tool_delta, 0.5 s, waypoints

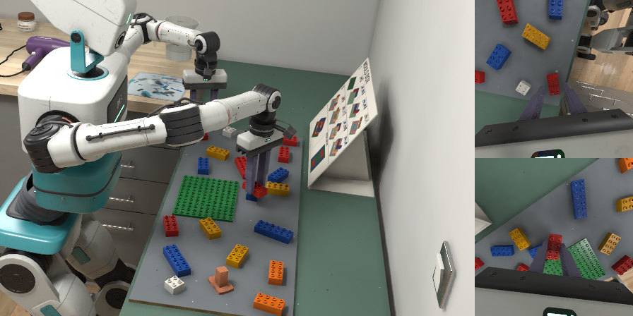R 132 951 1508, 0 100 0, -72 0 -69, 30. L -27 961 1885, 0 100 0, -97 0 -25, 48. Base. Camera 1024, 4 50 87, 100 -9 0

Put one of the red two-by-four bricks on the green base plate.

R412507496499499437490 B500500500
